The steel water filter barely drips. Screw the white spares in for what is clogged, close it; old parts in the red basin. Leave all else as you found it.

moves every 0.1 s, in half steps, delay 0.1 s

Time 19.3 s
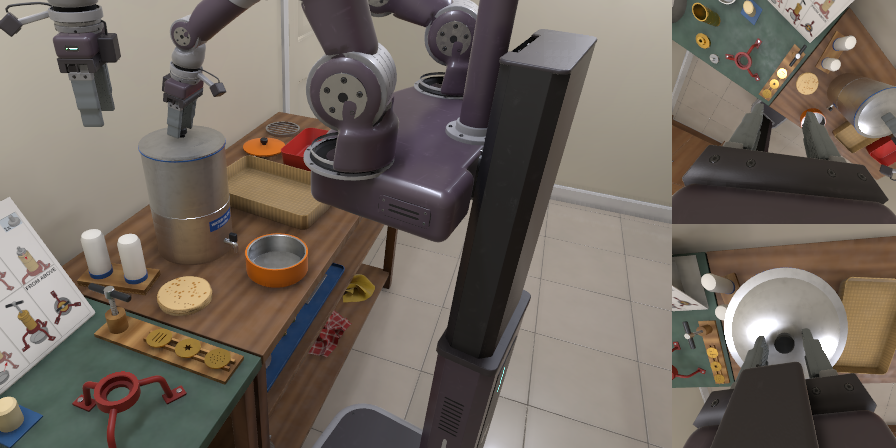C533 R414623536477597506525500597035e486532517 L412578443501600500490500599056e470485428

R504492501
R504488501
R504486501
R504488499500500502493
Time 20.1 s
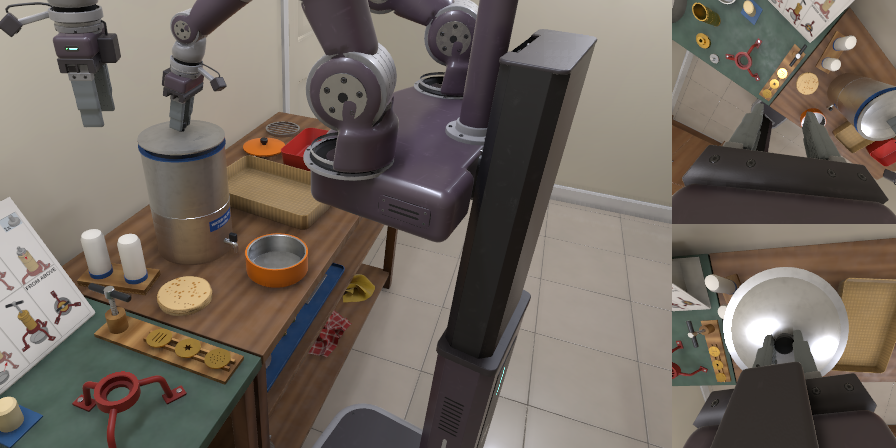C533 R414618536476597506525500597027e487528517 L412578443501600500490500599056e470485428

R504490499
hold
hold
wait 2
R516482483500496500500
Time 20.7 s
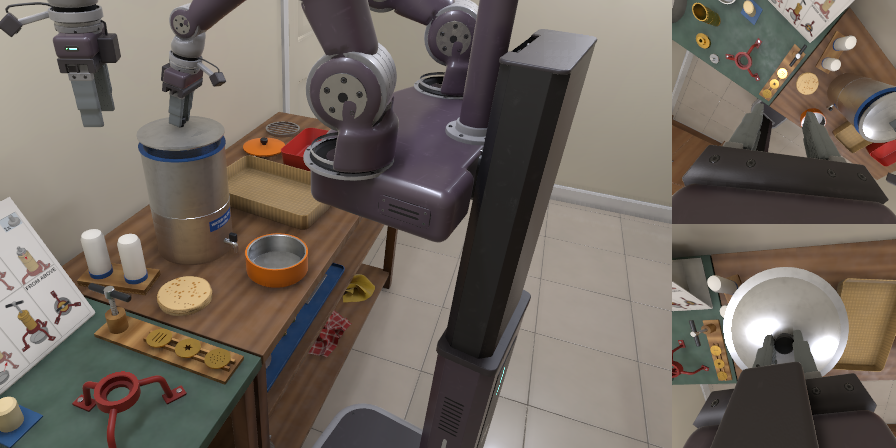C533 R414617536476597506525500597027e487527517 L412578443501600500490500599056e470485428

R529472462500494500500
R546476435500490500500
R558490415500486500500
R563496406500482498500
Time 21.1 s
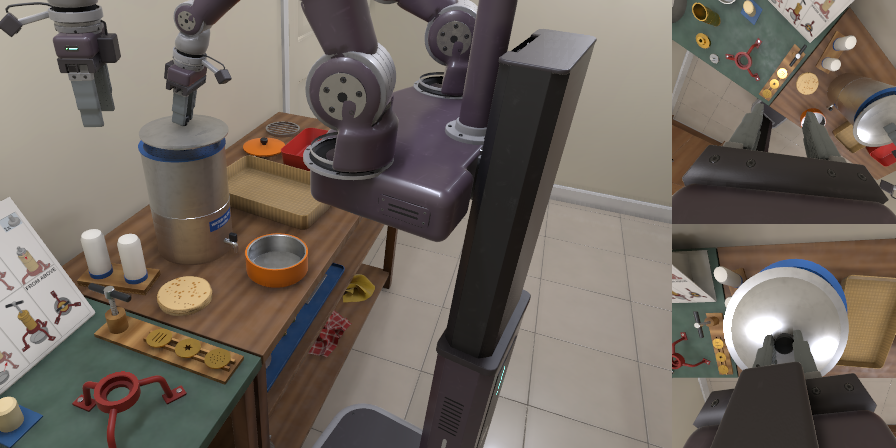C533 R421614526476597505520500598027e492515511 L412578443501600500490500599056e470485428

R563498404500482498500
R563500404498480498500
R565500404498478500500
R565498406498478500500
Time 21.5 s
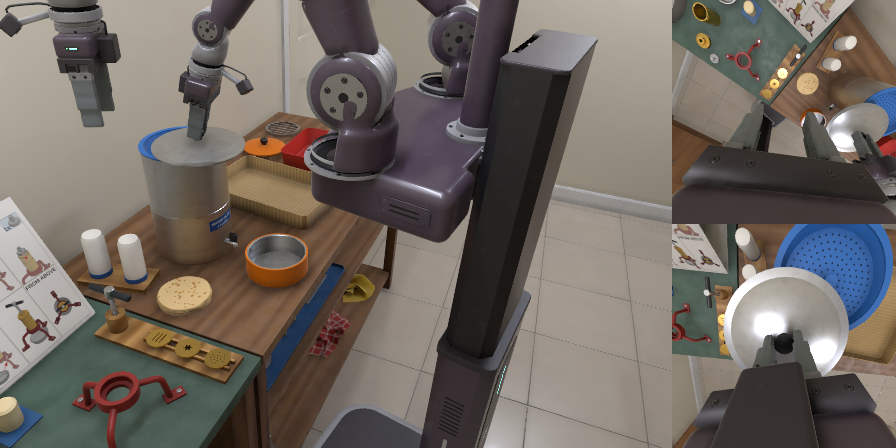C533 R432614509475597503508499600027e496509503 L412578443501600500490500599056e470485428

R565500406500478500500
R560518409500476498500
R554540416498476498500
R544568432498480500500
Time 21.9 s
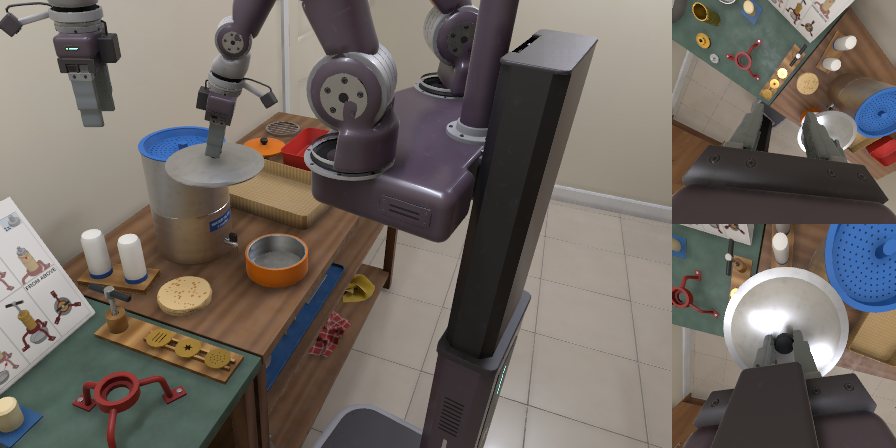C533 R446616487476597498490499599027e501505491 L412578443501600500490500599056e470485428

R537588447500486500500
R533596454500488500500
R531598456498486500500
R531598454498486500500e462574461 Le500502500
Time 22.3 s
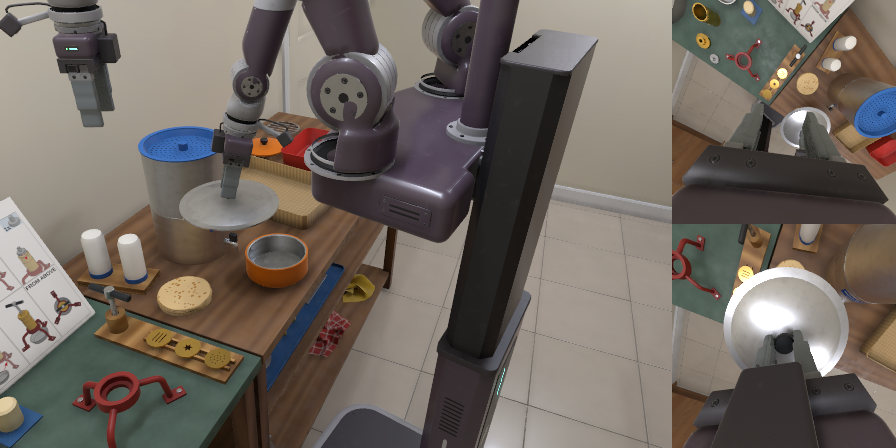C533 R452632476476597496480499598027e497514485 L412578443501600500490500599056e470485428

R533600454500486500500e465580457
R530600458500488502500e471590458
R525602463500490502500
R518604473500492502500
